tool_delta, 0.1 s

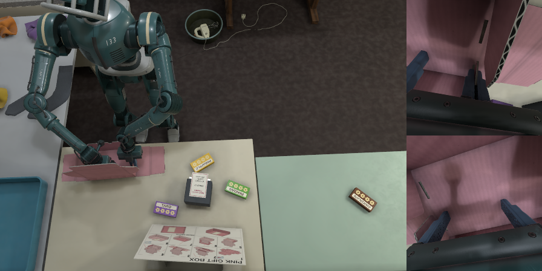R -578 1497 428, 0 100 -1, 100 0 3, 103. L -425 1484 428, 3 89 -45, 100 -1 5, 3. Base. Camera 1512, -5 93 37, 100 5 0

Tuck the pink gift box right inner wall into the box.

R499495510499501501501 L503500514499504502498
